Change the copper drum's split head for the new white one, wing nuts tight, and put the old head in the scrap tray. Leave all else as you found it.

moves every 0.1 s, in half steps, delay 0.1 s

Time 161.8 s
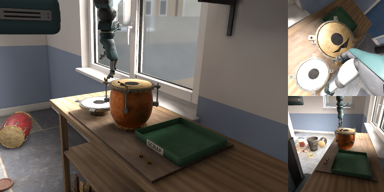C517 R457554534462580547550560437096t515488623i521605625m504606625e444423475

R465498498500386500500
R462500488500380500500
R463500478500380500500
R466500469500380500500m501496501
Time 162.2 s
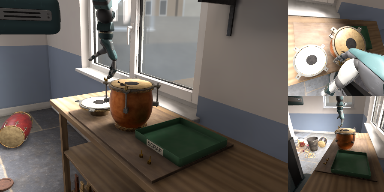C517 R450554531440580509579560488096t515488623i521605625m503610624e443424475

R476502463500380500500m503492502
R485504460500378500500m504489503
R496504459500378500500m506487504
R502502459500378500500m508486504
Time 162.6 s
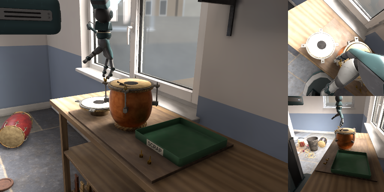C517 R447554522454580461560560552096t515488623i521605625m499616622e442423475

R512502462498378499500m509484504
R521500467498376499500m509484503
R529500473498378499500m508487502
R537498482500378500500m506491501
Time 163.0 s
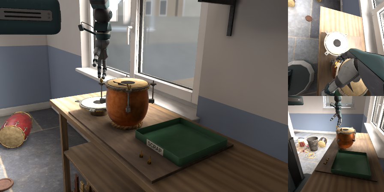C517 R452555513501580440499560580096t515488623i521605625m503604626e442422474

R543498490500378500500m504496501
R542500498498380499500m503501500
R541502510498380499500m500505500
R540500519498378499500m497507499
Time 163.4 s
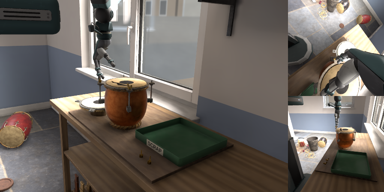C517 R462554512547580463438560551096t515488623i521605624m508597627e444421474

R535500523498378499500m497508499
R527498527500392500500m497506499
R507492512500458500500
R492484493500526500500
